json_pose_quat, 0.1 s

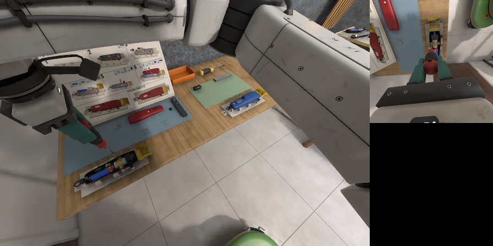R 749 294 1057, 0 -1 -100, -99 -14 0, 31. Base. Head -28 54. Camera 506 161 1304, 51 -27 -81, -47 -88 0
{"arm": {"position": [0.749, 0.294, 1.057], "rotation": [0.003, 0.755, -0.656, 0.002], "gripper": 0.031}, "base": [0.000, 0.000, 0.000], "head": [-0.488, 0.950]}

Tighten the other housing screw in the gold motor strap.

{"arm": {"position": [0.750, 0.293, 1.053], "rotation": [0.006, 0.555, -0.832, 0.002], "gripper": 0.021}}
